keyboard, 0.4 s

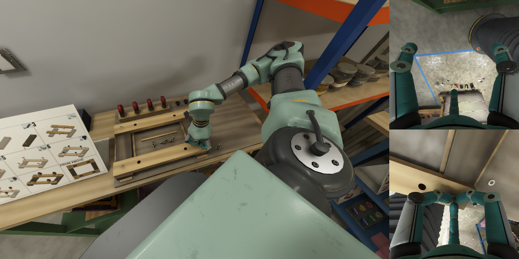R 23 539 337, 0 100 0, 99 0 15, 10, tips 0 -12 132, 11 6 132, -12 6 132. L -509 322 -104, 0 100 0, 74 0 68, 142, tips 0 82 147, 71 -41 147, -71 -41 147. Base. Head -42 52. Camera 603, 0 79 61, 100 0 0

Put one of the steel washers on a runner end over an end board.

R> a1 f4 x10 index 1 0 0 middle -1 0 0
